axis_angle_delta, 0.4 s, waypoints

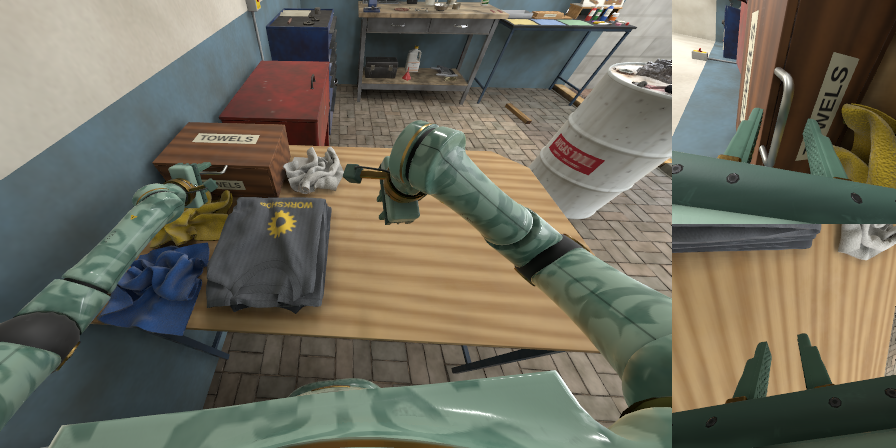R 455 -138 1014, 43 1 -91, 91 -1 42, 30. L 707 331 931, 93 -12 -35, -35 5 -94, 45. Base. Head -5 52. Camera 138 -6 1374, 61 -5 -79, -9 -100 0

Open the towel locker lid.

right position: 0.0 0.0 0.0
left position: -2.7 2.9 0.1; rotation: 0.00 0.04 1.00 2.7
base: 0.9 0.5 -2.5
